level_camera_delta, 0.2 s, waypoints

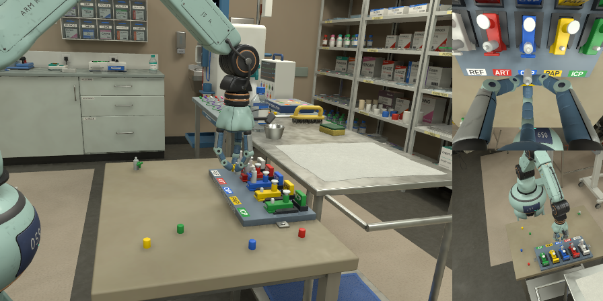R 29 290 874, -1 100 -1, -23 -1 -97, 9, tips 0 -14 146, 12 7 146, -8 5 146. Base. Camera 374, 1 28 96, 100 -4 0

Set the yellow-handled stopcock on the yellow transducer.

R562510450500502499491t500511495i485491492m514492492 B500500500
